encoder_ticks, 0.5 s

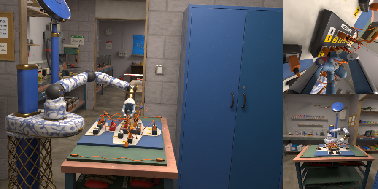R joints -86 73 -69 79 23 76 103, 462 264 98, 20 -66 -72, 14 -71 69, 13, tips 0 28 102, 8 3 140, -7 3 140. Torso joints 573. Base. Camera 1186 -1442 555, -34 93 -15, 93 35 4
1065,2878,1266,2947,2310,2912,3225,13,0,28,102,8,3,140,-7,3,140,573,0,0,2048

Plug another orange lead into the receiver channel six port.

1065,2879,1267,2949,2313,2909,3225,24,0,28,99,16,7,139,-15,8,139,573,0,0,2048
